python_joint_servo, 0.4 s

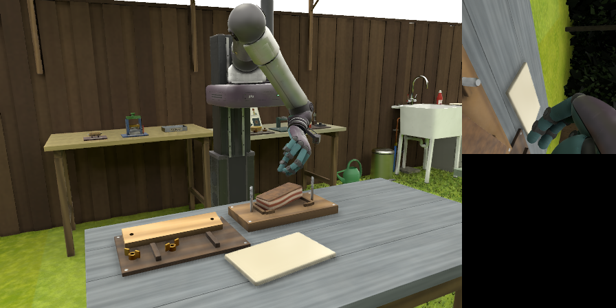R joints 26 81 40 128 39 -97 -78, 403 -48 139, 0 -70 -71, 100 1 0, 18, tips 15 31 125, 24 63 126, 6 65 125, -10 40 66, -22 39 60. Torso joints 890. Base. Camera 1225 -573 397, -90 39 -21, 40 92 -2
arm.servo_j([0.455, 1.406, 0.691, 2.235, 0.674, -1.690, -1.368])
arm.gripper.move(0.018)
arm.move_thumb(0.015, 0.031, 0.125)
arm.move_index(0.024, 0.063, 0.126)
arm.move_middle(0.006, 0.065, 0.125)
arm.move_ring(-0.010, 0.040, 0.066)
arm.move_little(-0.022, 0.039, 0.060)
torso.move(0.890)
base.move(0.000, 0.000, 0.000)

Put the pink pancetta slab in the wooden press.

arm.servo_j([0.430, 1.429, 0.632, 2.278, 0.558, -1.661, -1.342])
arm.gripper.move(0.073)
arm.move_thumb(0.015, 0.003, 0.124)
arm.move_index(0.024, 0.091, 0.126)
arm.move_middle(0.006, 0.091, 0.125)
arm.move_little(-0.021, 0.039, 0.060)
